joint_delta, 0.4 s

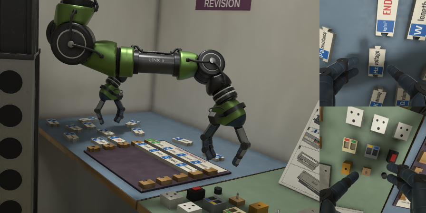R joints 8 -12 102 -28 -60 -133, 429 -312 134, -1 0 -100, -68 73 1, 52, tips 0 -35 146, 12 34 147, -12 34 147. L joints 43 -19 95 -13 -111 -21, 202 362 60, 4 2 -100, -92 -38 -5, 51, tips 0 35 145, 12 -33 146, -12 -33 147. Torso joints 837. Base. Camera 35 -1211 449, 23 95 -20, 97 -22 7

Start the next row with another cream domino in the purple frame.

R500500500500500500501t500500500i500500500m500501500 L550522460459502449501t500500500i500500500m500500500 B500500500
